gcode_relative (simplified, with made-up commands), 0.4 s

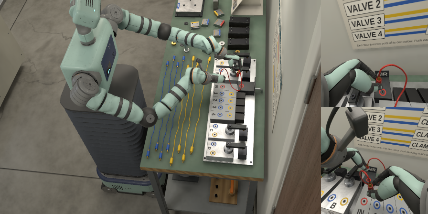R 591 87 144, 11 61 -79, 99 -17 1, 3, tips 11 28 105, 14 49 106, 6 38 53. L 675 133 142, 29 -54 -79, -89 -45 -3, 4, tips 11 -27 105, 13 -48 106, 5 -38 53. Base. Camera 687 -1132 1615, -20 56 -80, 98 16 -13

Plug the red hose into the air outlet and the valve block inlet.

T1 G91 G1 X7.4 Y18.4 Z-44.1 A5.7 B-0.5 C0.1 S0.0
T2 G91 G1 X16.9 Y-2.8 Z-44.9 A-5.9 B-1.1 C0.9 S0.0
